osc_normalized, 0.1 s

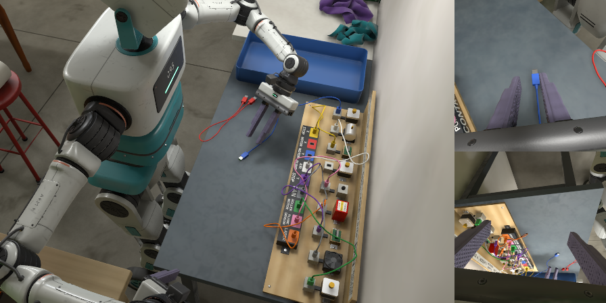R 355 -459 221, 19 54 -82, -94 34 0, 128. L 363 111 85, -32 -58 -75, -87 49 0, 31. Base. Camera 484 -726 1124, -15 58 -80, 97 26 1

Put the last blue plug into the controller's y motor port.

[0.000, 0.000, 0.000, 0.000, 0.000, 0.000, -1.00, -0.038, -0.024, -0.052, -0.013, -0.003, -0.005, 0.52, 0.000, 0.000, 0.000]
